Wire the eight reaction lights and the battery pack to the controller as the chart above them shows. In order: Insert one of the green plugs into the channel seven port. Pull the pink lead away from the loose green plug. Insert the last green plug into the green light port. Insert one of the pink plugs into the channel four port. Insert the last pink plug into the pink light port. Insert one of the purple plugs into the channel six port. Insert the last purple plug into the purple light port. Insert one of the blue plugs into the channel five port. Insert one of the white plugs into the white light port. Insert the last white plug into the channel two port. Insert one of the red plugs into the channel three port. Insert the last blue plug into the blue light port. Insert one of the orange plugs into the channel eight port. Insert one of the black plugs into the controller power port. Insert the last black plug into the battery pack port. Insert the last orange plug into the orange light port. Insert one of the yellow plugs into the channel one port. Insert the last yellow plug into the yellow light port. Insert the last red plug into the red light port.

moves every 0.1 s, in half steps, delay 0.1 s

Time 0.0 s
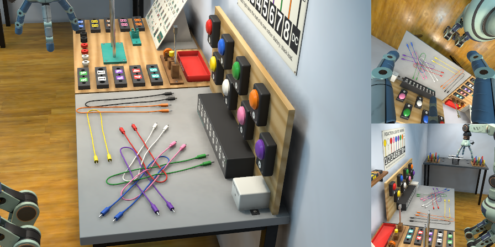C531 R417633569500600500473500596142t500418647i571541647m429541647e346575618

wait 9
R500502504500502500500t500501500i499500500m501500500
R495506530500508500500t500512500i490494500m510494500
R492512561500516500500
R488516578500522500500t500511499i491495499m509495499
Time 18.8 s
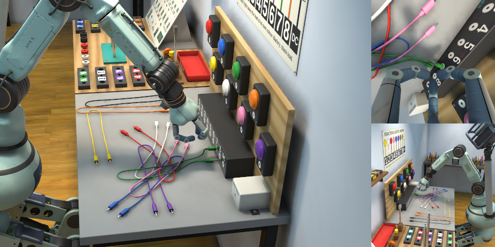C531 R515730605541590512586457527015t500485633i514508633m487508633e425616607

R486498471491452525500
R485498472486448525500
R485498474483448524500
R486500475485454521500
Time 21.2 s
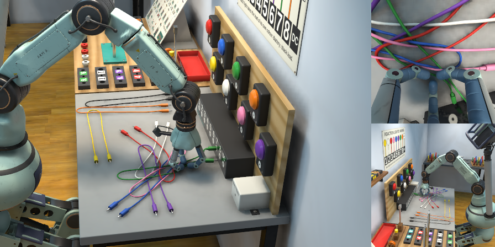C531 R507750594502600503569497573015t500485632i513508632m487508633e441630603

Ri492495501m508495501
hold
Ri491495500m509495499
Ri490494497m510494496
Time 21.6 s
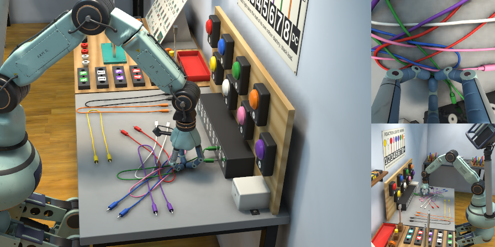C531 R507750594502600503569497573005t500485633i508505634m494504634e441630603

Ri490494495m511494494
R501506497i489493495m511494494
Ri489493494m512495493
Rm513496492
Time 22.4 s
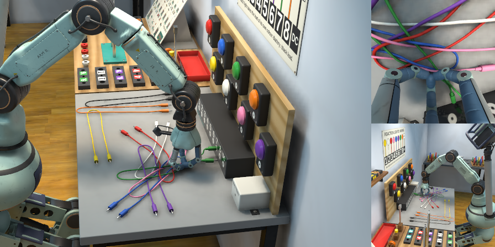C531 R507750595502600503569497572003t500483633i506504635m500495632e441630603

hold
R501506491500504500500
R500506483500508500500i488493492
R499506475498514501500
R498504468498518501500
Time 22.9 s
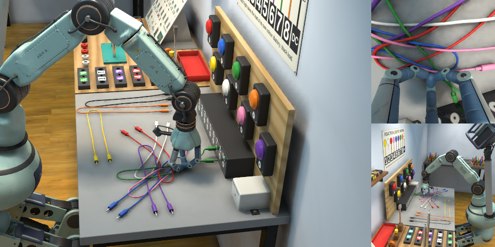C531 R507750593502600503572497570004t500483633i505505635m502494631e441630602

R499504466500518500500
R497504465500518500500i489491491
R497502469500518500500i490491491
R498500473499516498500i490491490
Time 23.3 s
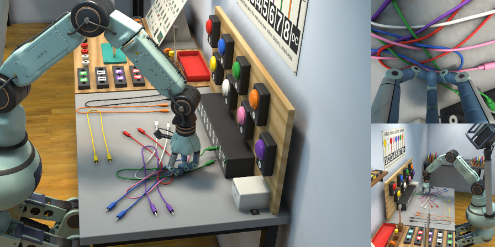C531 R507750586502600502581497559006t500485632i501503633m512491621e441631599

R498500479499512498500i489491490
R499500487500508500500
R500500494i489492489
Ri488492488
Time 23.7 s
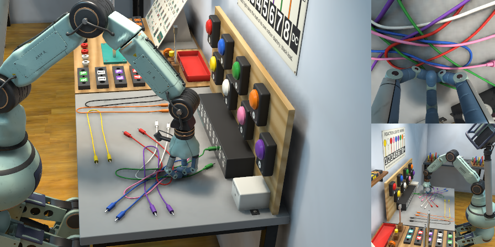C531 R506750582503600502585497553005t500485632i499501633m512490620e441631598

hold
hold
hold
hold
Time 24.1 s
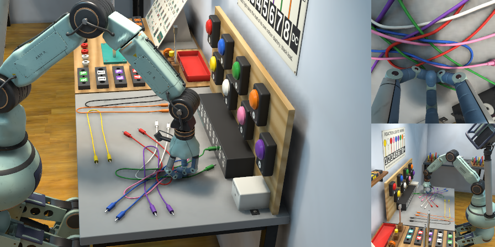C531 R506750582503600502585497553006t500485633i498500633m512489620e441631598

hold
hold
hold
hold
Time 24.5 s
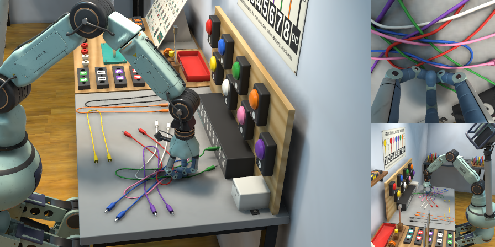C531 R506750582503600502585497553006t500485633i498500633m512489620e441631598

hold
hold
Rt500505500i497498493m493507506
Rt500492501i525514498m468521513
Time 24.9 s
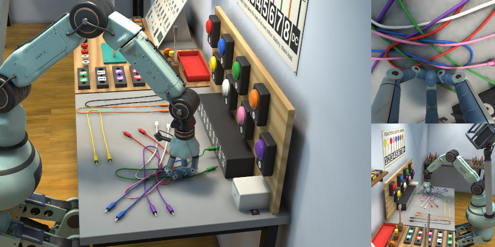C531 R506750582503600502585497553006t500485633i498500633m512489620e441631598

Rt500490500i528515497
Rt500488499i521510498m473518511
Rt500492500i506503501
Rt500495500i499499502
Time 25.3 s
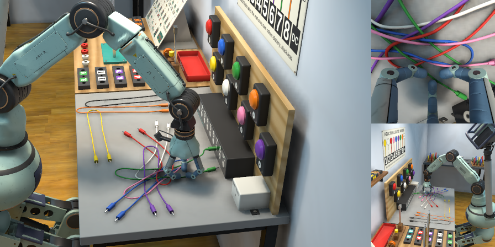C531 R506750582503600502585497553030t500476632i522513631m483509632e441631598

Rt500500501
Rt500502500
Rt500503500
Rt500503500
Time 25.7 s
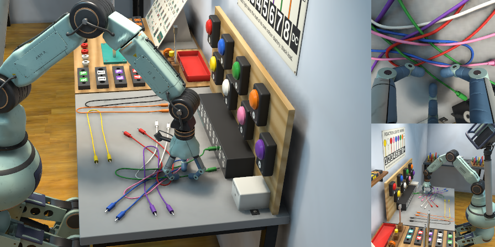C531 R506750582503600502585497553032t500475633i520512633m480511632e441631598

hold
R500490500t500502500
R500478500
R500464500
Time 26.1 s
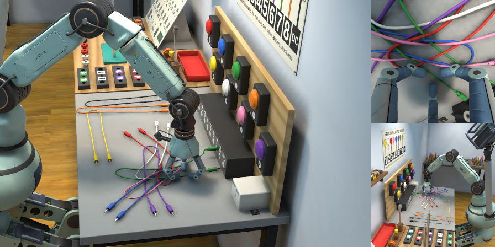C531 R506748582503600502585497553030t500477633i520512633m480511632e440630598

R500454500500502500500
R504440500499506498500
R510428505501508497500
R529426512504512494500t500499500
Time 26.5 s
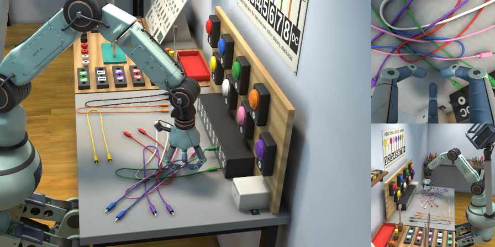C531 R507737582504600502586496550029t500478633i520512633m480511632e435624599

R547434520504516494500
R558462527504516494500
R562494527504514494500
R546518519502510495500
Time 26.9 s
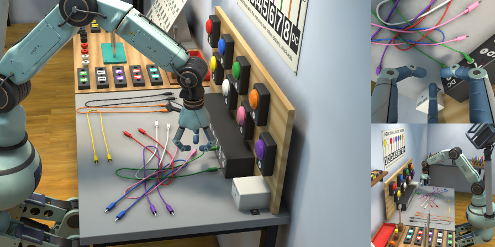C531 R517726587509600504591491540030t500477632i520511633m480511632e437626601

R521530509500506496500
R505522502
hold
hold
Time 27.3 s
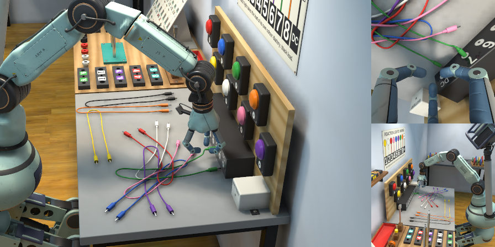C531 R522730589511599504592488537030t500477632i520511633m480511632e439629601

hold
R502522499500504500500
R504546499500506500500
R506560500502506499500
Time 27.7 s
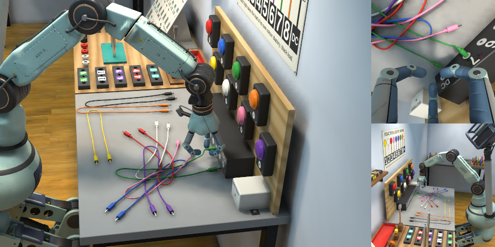C531 R522735589511599504593488534030t500477633i520511633m480511632e441631601

R506562500501506497500
R503556501
R503548501500502500500
R503534501
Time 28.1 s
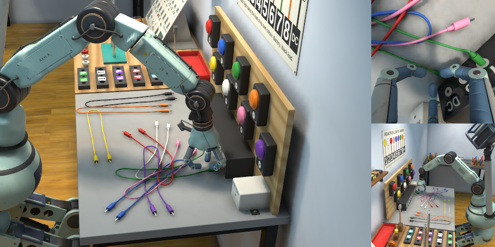C531 R523747589512599504594488532030t500477633i520511633m480511632e446636600

R500524500
R498512501
Rt500500501
Rt500499502
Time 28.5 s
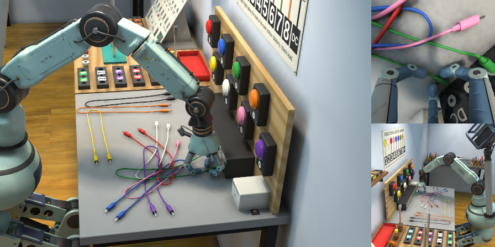C531 R523750589511599504594488531029t500478631i520511633m480511632e447637600

hold
Ri492496502m508496502
hold
Ri492496502m508496502
Ri491494499m509495499
Ri490494497m510494498
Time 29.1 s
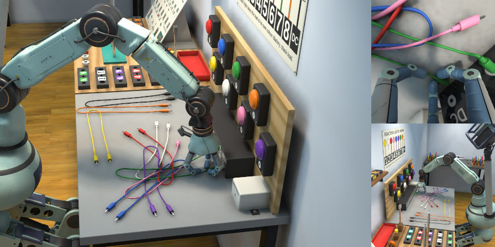C531 R523750589511599504594488531018t500478631i513508635m488507635e447637600

Ri489494496m510494497
Ri489495495m510494496
Ri488495494m512495494
Rt500499502
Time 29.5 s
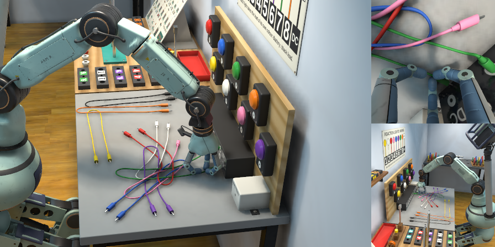C531 R523750589512599504594488531010t500478632i508503635m492503635e447637600

Ri488497493
hold
hold
R500500500
